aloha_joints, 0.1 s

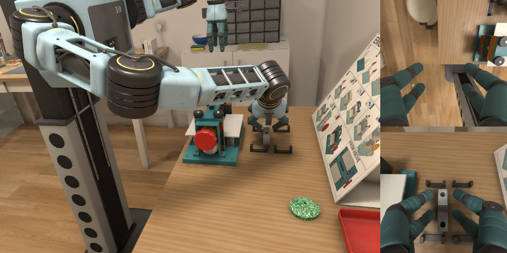R joints 72 26 -88 70 -69 55 -150, 544 4 870, -3 64 -77, 100 3 -1, 27, tips 19 -22 131, 19 22 131, -19 22 131, -19 -22 131. L joints 96 68 -80 126 -79 101 -31, 374 238 1041, 0 0 -100, -1 -100 0, 61, tips 19 38 131, 19 -39 131, -19 -39 131, -19 39 131. Torso joints 693. Base. Camera 546 -757 1257, -26 85 -46, 96 24 -10
[1.669, 1.191, -1.390, 2.208, -1.376, 1.765, -0.537, 0.54, 0.019, 0.038, 0.131, 0.019, -0.039, 0.131, -0.019, -0.039, 0.131, -0.019, 0.039, 0.131, 1.259, 0.446, -1.528, 1.217, -1.199, 0.965, -2.623, 0.24, 0.019, -0.022, 0.131, 0.019, 0.022, 0.131, -0.019, 0.022, 0.131, -0.019, -0.022, 0.131, 0.693, 0.000, 0.000, 0.000]

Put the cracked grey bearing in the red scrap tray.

[1.669, 1.190, -1.390, 2.207, -1.375, 1.765, -0.537, 0.54, 0.019, 0.039, 0.131, 0.019, -0.039, 0.131, -0.019, -0.039, 0.131, -0.019, 0.039, 0.131, 1.253, 0.444, -1.538, 1.215, -1.201, 0.950, -2.626, 0.25, 0.019, -0.022, 0.131, 0.019, 0.022, 0.131, -0.019, 0.022, 0.131, -0.019, -0.022, 0.131, 0.693, 0.000, 0.000, 0.000]
